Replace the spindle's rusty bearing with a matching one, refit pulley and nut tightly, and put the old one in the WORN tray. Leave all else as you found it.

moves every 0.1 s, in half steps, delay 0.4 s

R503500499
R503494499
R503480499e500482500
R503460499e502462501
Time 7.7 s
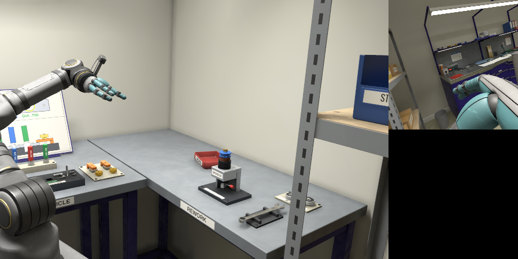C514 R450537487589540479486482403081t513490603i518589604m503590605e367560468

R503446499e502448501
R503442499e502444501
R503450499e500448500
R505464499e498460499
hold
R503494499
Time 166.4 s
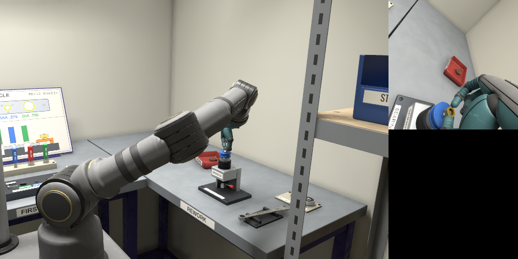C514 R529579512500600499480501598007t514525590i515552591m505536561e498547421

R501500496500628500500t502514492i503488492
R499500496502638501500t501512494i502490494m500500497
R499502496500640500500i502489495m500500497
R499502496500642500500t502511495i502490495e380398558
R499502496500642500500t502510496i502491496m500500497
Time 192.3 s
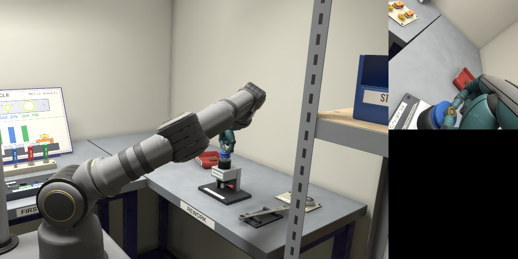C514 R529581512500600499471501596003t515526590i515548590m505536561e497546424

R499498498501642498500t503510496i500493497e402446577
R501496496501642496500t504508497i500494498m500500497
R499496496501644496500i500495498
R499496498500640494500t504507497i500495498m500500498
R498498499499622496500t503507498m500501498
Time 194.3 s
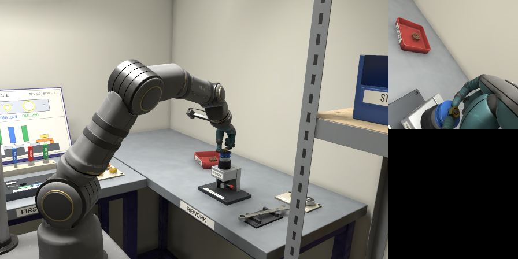C514 R528582511500600498556502583008t514524590i516552590m505537554e476524422

R499504502501454502500t501512495i501490495m500500499
R499502502500500500500t502518491i503485491m500500497
R499498502500556500500
R500498500498602499500t502517492i503487493m500500497
R501498498500630500500t502516492
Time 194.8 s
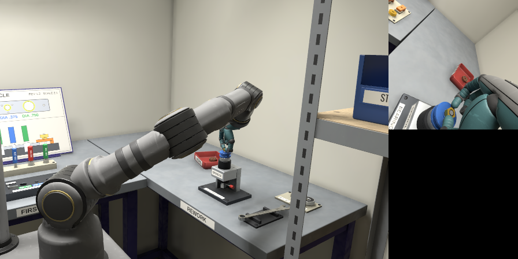C514 R529581512500600500468500595006t515525590i515552591m505536561e497546424

R501500498500640500500t501515492i502489494m500500497
R499504498500642500500t501513492i502491494e374392538
R499504498500644500500t501511494i501492496m500500497
R499502498502644499500t502509495i499493496
R501498496503644497500t503508497i500495498m500501498
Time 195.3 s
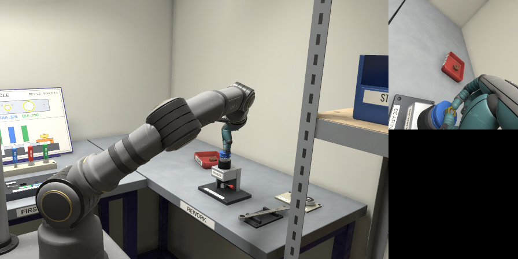C514 R529581512500600499506501600002t515528590i515549590m505536557e490536419

R501496496501644496500
R501496496501642496500m500501499
R501496496499624496500e525540578
R501498496499596496500
R501498496499560496500t502506497
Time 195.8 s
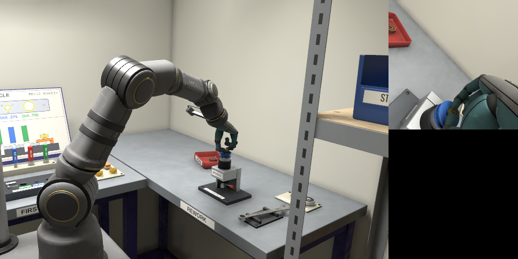C514 R528581511498600499589502546001t513529589i516549589m505537554e468520430

Ri501495498
Rt503505498i501496498
hold
Rt502505498
hold
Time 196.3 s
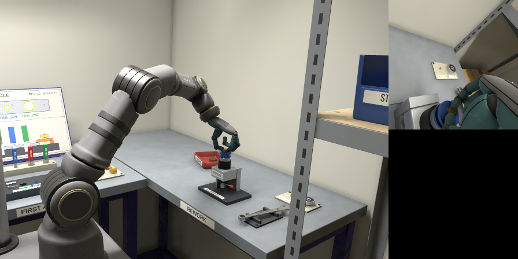C514 R528581511499600500595501468002t514529589i515549590m505538553e471527445

hold
R501498498500490500500t501504499i500497499
R501498498500472500500t500501500i500499500
R501498498500434500500t500499500i500501500
R502498499499398502500t500499500
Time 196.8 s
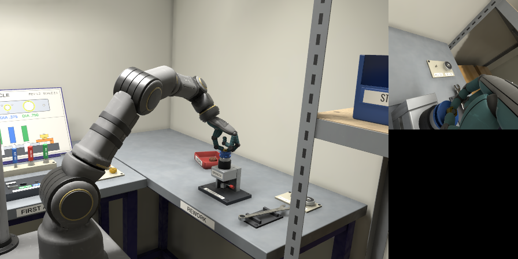C514 R528581511500600500593500464002t515529589i516549590m505538553e471527446

R502500499499372502500t500498500i500502500
R502500501500362500500t500498500i500502500e493476419
R502500501502358501500t500498500
R503500503502358501500i500501499
R503498503502358499500
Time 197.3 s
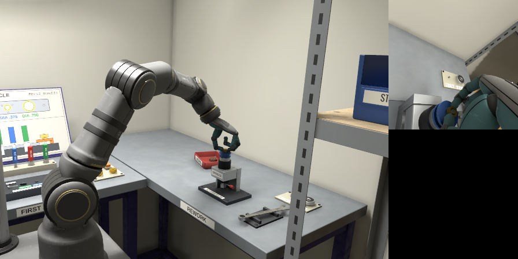C514 R528581511499600500600501504005t515527590i516551591m505538553e469523439

R505496504504358499500e628594434
R505494504504358501500
R506494502503362503500t500502501i499500502m500499510
R502498501503380503500t500500501i500497502
R499504502503408503500
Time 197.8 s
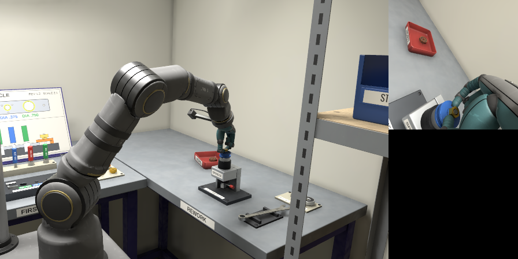C514 R528582511500600497548502588008t515525590i516553590m505538553e475523423

R498504501501452502500t500502499i500499499m500500502
R499502502499498502500t501509496i501494496m500500499
R500500500500552500500t501515493i502489493m500500497
R500498500500594500500t502517492i503488493
R501498498500620500500t502515492m500500497e423400456
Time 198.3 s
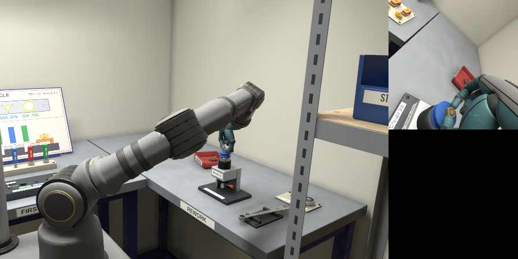C514 R529581512500600500464500593006t515525591i515551592m505537562e496545424

R501500498500630500500i502489494m500500497
R499502498500632500500t502514493i502490495
R499502498500632500500t502513494i502491495m500500497
R498500499500634500500t502511495i500492496
R501498498502634499500t503509497i500494497m500500497e431472571
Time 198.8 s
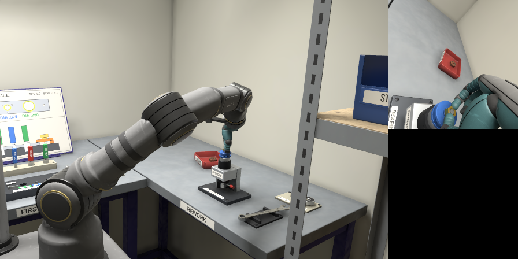C514 R529581512500600499512501599002t515528590i515549590m506537559e490537419

R501498498501634496500t504508497
R501498498501630496500m500501498
R501498496499614496500t504507497i501494497
R501498496499592496500t503505498i501496498
R502498494499558498500t501502499i500498499
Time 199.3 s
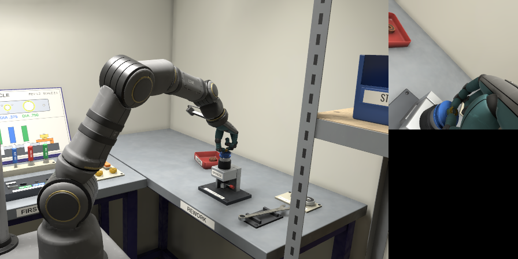C514 R528581511498600499589502546001t513529589i516549590m506537554e468520429

R502498494499530498500t498500500i500500499m500499501
Rt498498500i500501500
Rt499498500i500502500
Rt499497501i499503500
Rt499496501i499505500
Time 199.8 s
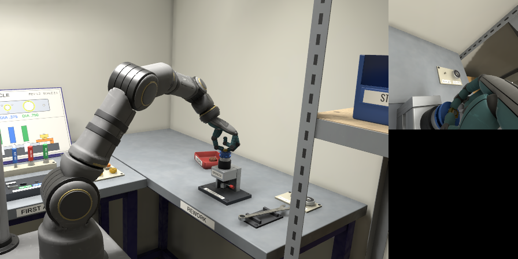C514 R528581512500600501598500480002t514529589i516549590m506538553e469524442

Rt499497500
Ri500502500
Rt501499500i500501501m500500504
Ri500501501m500500505
R501492498t502500501m500500505
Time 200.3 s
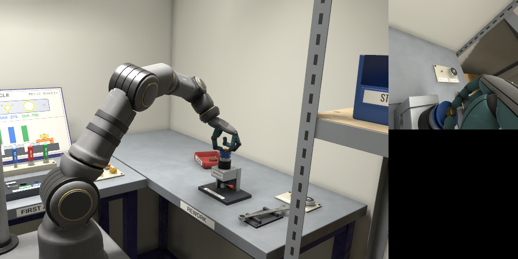C514 R528581511500600500597500477008t512524590i515553590m506537554e469525443

R501482498i500501500m500500505
R501464498
R502454501
R502462501
R500478500
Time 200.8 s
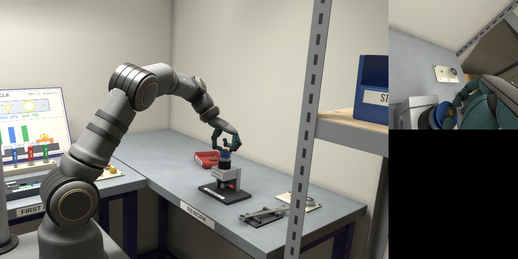C514 R528580511500600500597500477010t513523590i515555591m506536559e469525443

R501492498
hold
hold
hold
Rt500499501i499502502m500500501
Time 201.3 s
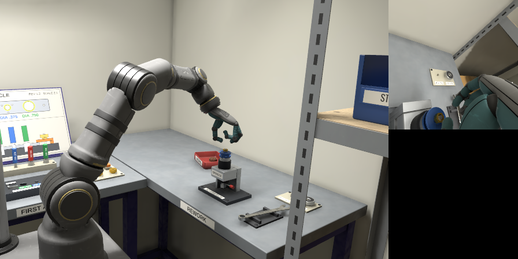C514 R528574511500600500597500477011t514523591i515556591m506536562e469524443

Rt501494507i499508509m499501510
Rt500483513i501520514m498511529
Rt501474512i503527510m499537540
Rt500473505i504521504m500549531
Rt498482500i505510500m501537514
Ri504505499m502522501
Rm501510499
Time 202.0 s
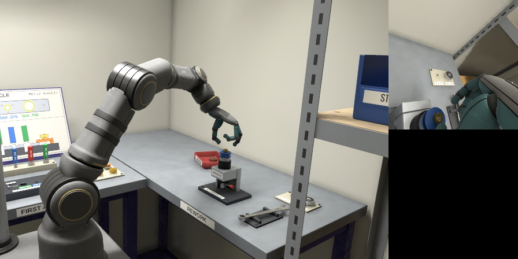C514 R528574511500600500597500477031t514512601i514571604m504540583e468524443

hold
Rm500503500
R508500488503506505500t500505501i500491501m500492500
R520500468509518511500t500511501i500485501m500487500
R529502450514528517500t500513501i500486501m500487500
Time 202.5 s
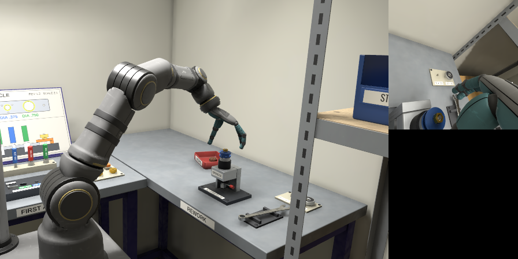C514 R528574511500600500597500477081t513489603i520588604m505588605e468524443

R535506439515534519500t500513500i500488500m500488500
R536516436517534522500t500512500i500488500m500488500e521502471
R538528436517534522500t500512500i500489500m500488500
R538540436517534522500t500512500i500488500m500488500
R538548436517534522500t500511500i500488500m500488500
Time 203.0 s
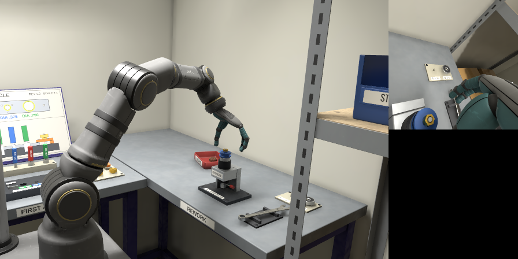C514 R531574506494600505594507468062t513501605i520574605m505576605e469524441

R536552436517536522500t500510500i500489500m500488500
R536554434517536522500t500510500i500494500m500495500
R536554436517536522500t500509500i500496500m500495500
R536554436515534521500t500504500m500497500
R534556435515534521500m500499500
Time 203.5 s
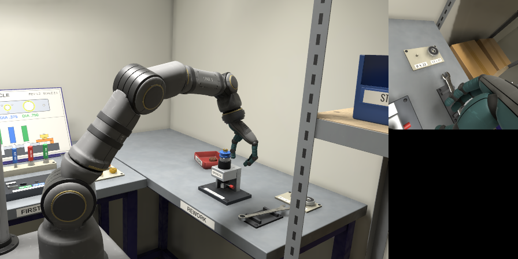C514 R538580494483597519582525449030t513517605i520558606m505560605e474525435

R534556435517534520500t501505499i499497499m500497499
R534556435517536520500t500502500i500500499m500499500
R536554436517536520500t500501500i500501500
R529544446513530519500
R518526468
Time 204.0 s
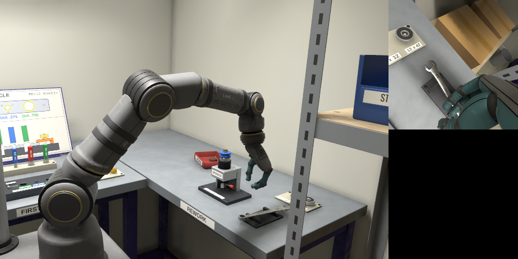C514 R546593480474589537559545433012t513526605i520550606m505552605e479527430

hold
hold
R500500500
hold
R500502500
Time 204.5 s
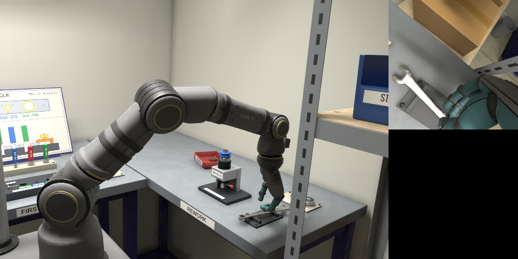C514 R552602470473582551538558428010t513528605i520551606m505551605e485531425

R500512500
R499526502
R499536504
R499538504e511508497
R499534504e509508497
R499526502e507506496
R497516503e502504501
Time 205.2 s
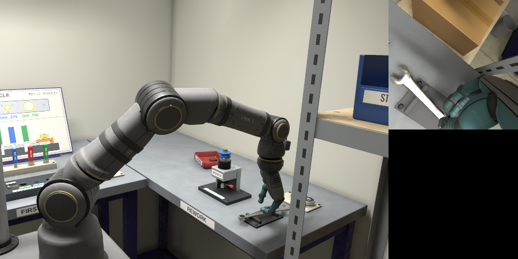C514 R552604469473582551538558428010t513528605i520551606m505551605e486532425

R496506505t500503500i500497500m500497500e499502502
R496506505t500501500i500495500m500496500e499502502
Ri500495500m500496501e502502501
R499506504i500494500m500495500
R499504502i500495500m500495500
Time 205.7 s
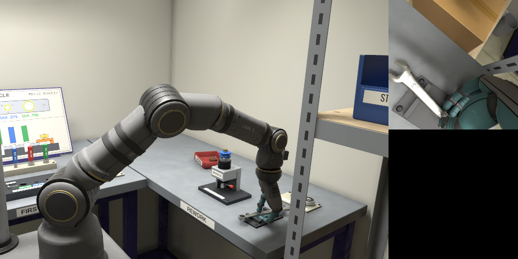C514 R551610470473582551538558428010t513528605i520551605m505550605e488534425

R499500502t501508497i499497498m500498498
R500494500t501509497
R502490501t501510497
R502486501t500509498i499497499m500497499
R500476500m499495498
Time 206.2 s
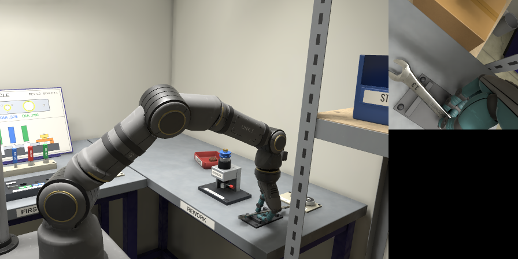C514 R551611471473582551538558428004t513527605i520544606m505544605e488534425

R500468500t500508498i499494498
R500460500t501510497i498493497m499495497
R500460500t501512496i498492497
R500472500t501513496m500495498
Rt501514495
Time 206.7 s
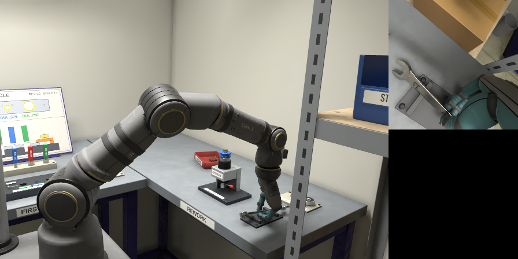C514 R551609471473582551538558428001t513531604i520545605m505544604e487533425

Rt501515494i498492496
Rt501516494i498490496m500493497
hold
hold
R477484506511496505500
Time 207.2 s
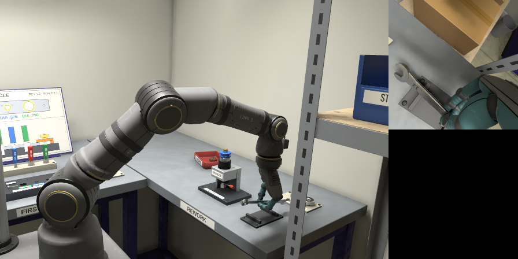C514 R551602471473582551538558428000t513531604i519544605m505543604e486532425

R454470514524494511500
R436460519533492516500
R431458521537490517500
R431458523538490520500
R431456523538490520500
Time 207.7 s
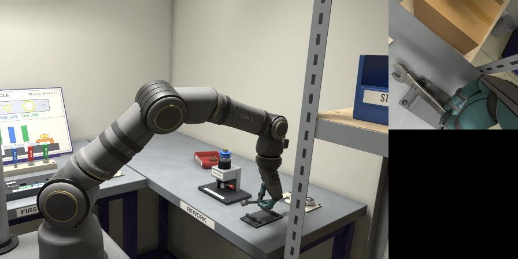C514 R550602471472581552538559429000t513531604i520543605m506543605e485531425

R431456523538490520500
R431456523538488520500e469482470
R431458523538488520500e473484471
R432458524538490520500
R432458524538490520500
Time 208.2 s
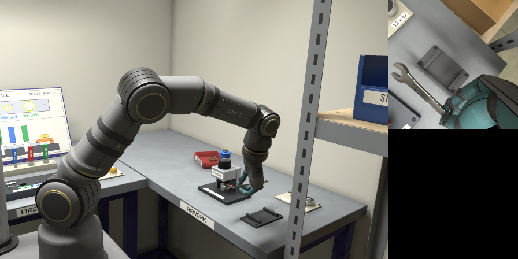C514 R536593476459561568533579449000t513531604i520543605m506543605e478525418

R431460523538490520500
R430464525538490520500
R434472524536490519500
R456482516525492514500
R477490508
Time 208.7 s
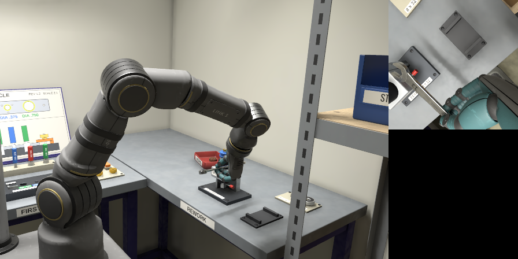C514 R520583482447534578524594475000t513531604i520543605m506543605e471521413

hold
R500498500502500501500
R500500500
hold
hold
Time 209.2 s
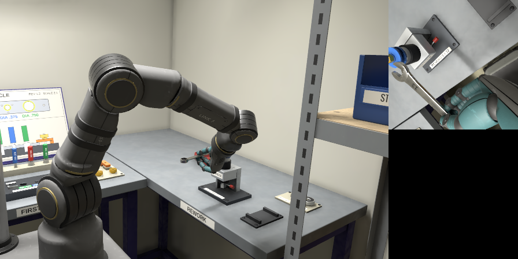C514 R508577486440511579514599497000t513531604i520543605m506543605e467519411

R505504510496498505500
R511510520495496509500
R513512525
R512512522
R506508514i498492496
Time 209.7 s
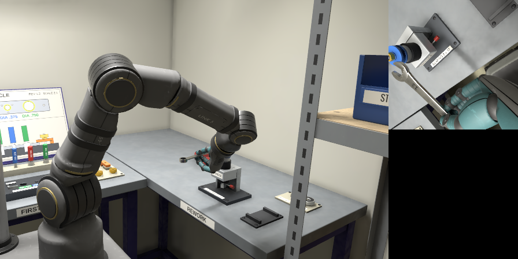C514 R508576486440510579514599498000t513531604i520543605m506543605e466519411

R504504507
hold
hold
hold
R503500503
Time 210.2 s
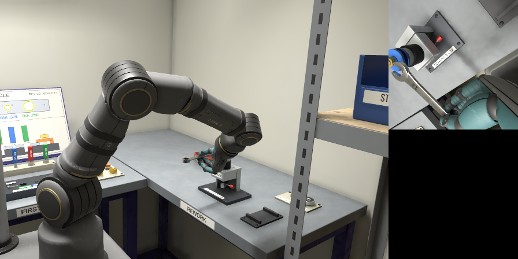C514 R510579490438509578510599496000t513531604i520543605m506543605e473522411

R506500508499498502500
R507502511499496502500
R509504513
R509504513
R508504515500498500500
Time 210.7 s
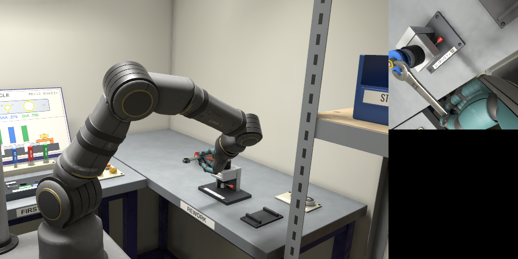C514 R510579490438509578510599496000t513531604i520543605m506543605e473522411

R509504513
R505506510
hold
R502502501
R502500501
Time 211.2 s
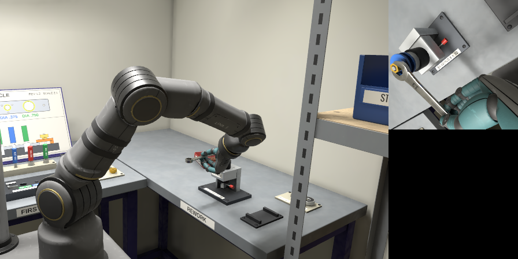C514 R512580493436509576509600496000t513531604i520543605m506543605e477525412

hold
Rt501517493i498493497m498492495
hold
hold
Rm501493496
hold
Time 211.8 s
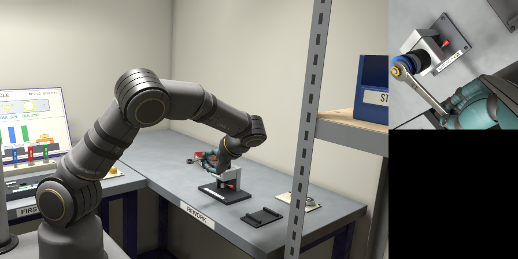C514 R512581494436509576509600496000t513531604i520543605m506543605e478526413

hold
hold
hold
hold
R491500508498512501500t502520492i497491497m498490495
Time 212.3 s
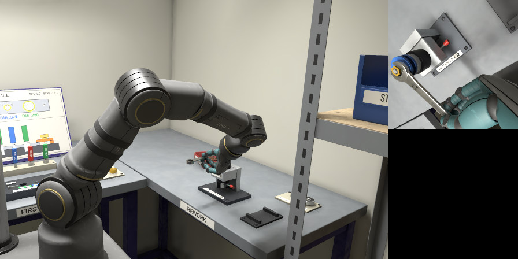C514 R512581494436509576509600496000t512532604i520543605m506543604e478526413

R483500516497526503500t504529484i496486493m497486491
R475498522498536501500t504531483i495485492m497485490
R474500524498538501500t504532483i496484492m497484490
R476500526498538499500
R476500531500538500500
R478500533500538500500
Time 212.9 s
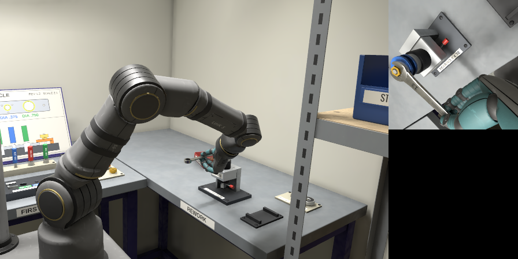C514 R511581496443509581508600494000t513532604i518543605m507543604e476524413

R479500536500538500500
R480500538499538502500
R482500539500536500500
R486500531500526500500
hold
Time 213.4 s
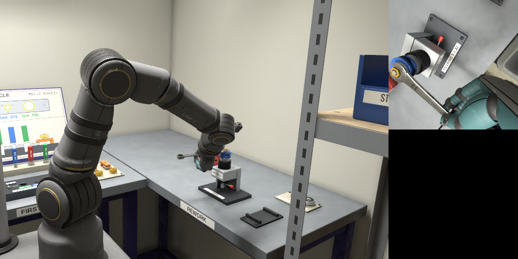C514 R507580501468510594505599492000t512532604i521543605m505543604e462517416

hold
hold
hold
R497498510498496501500
R499498504497494503500
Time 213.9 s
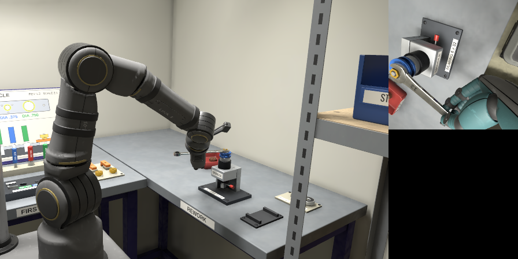C514 R506581505488510599504599491000t512532604i521543605m505543604e450514423

R501496498495494503500
R500496492495494503500
R495494490
R485494487
R474492484499498502500
R473486479498498499500e435502543
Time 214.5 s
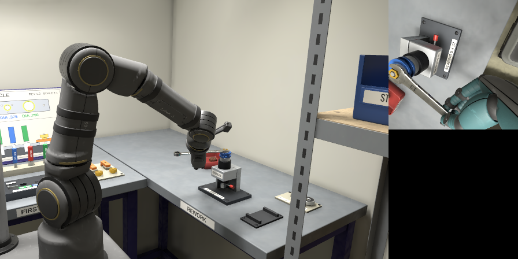C514 R506581504486511598503599489000t512532604i521543605m505543604e450514422

R502468473487494494500e455502532
R537456467475488486500
R563464462466484482500
R577486458461484478500
R581512457461484478500
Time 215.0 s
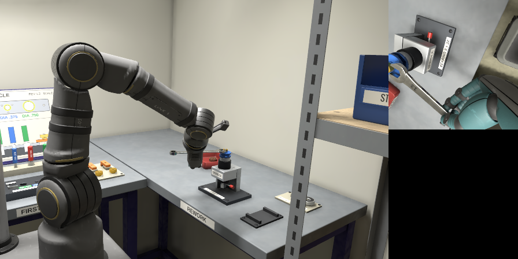C514 R502579501484513598502599487000t513532604i521543605m505543605e443513426

R583530460461484476500
R582544462461484476500
R582552462459484475500
R580556463457484477500
R580558463457484477500
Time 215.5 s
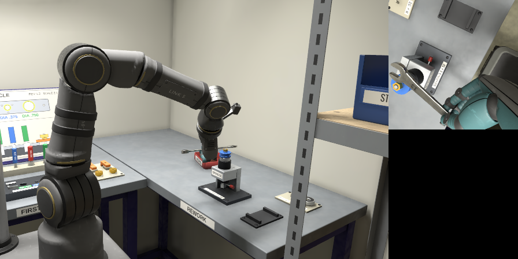C514 R513575493477537590516593466000t513532604i521543605m505543605e451514421

R578558463459482477500
R576556462459482475500
R576556462459482475500
R576556462459482475500
R576556462459482477500m499485491
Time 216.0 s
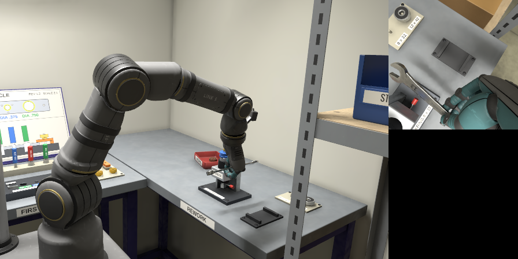C514 R530586485476565572536575444000t513532604i521543605m505543605e469520417

R571554465461484478500e542536527
R549538475472488483500
hold
hold
hold
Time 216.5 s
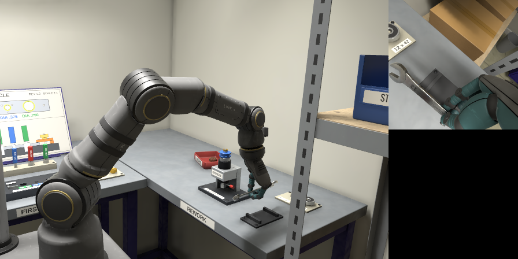C514 R547599476481586547555549432000t513532604i521543605m505543605e480527422

hold
hold
hold
hold
Rt505531483i494483491
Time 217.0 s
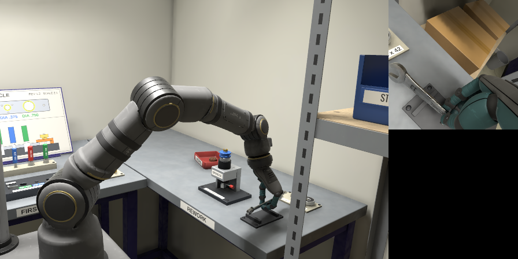C514 R553604473486593535562536430000t513532604i521543605m505543605e484530424

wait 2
R500508500499500502500
R502516501499502504500
R502524501
R502524499499500504500
R502522499499500504500
R501516498t503524488i496487494m499488493
